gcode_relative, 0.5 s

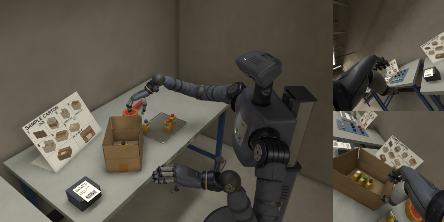R 606 -337 240, 14 19 -97, 99 5 16, 48, tips 15 16 124, 21 78 125, 4 78 125, -13 79 121, -28 81 109. L 468 310 362, 73 -16 -67, -65 14 -75, 72, tips 15 -3 125, 21 -90 126, 4 -90 126, -12 -91 122, -27 -91 108. Base. Camera 473 991 1088, -2 -84 -54, -100 4 -2

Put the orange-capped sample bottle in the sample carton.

T1 G91 G1 X-87.3 Y-54.2 Z8.3 A-4.6 B5.9 C3.4 S51.3
T2 G91 G1 X0.0 Y0.0 Z0.0 A0.0 B0.0 C0.0 S72.5
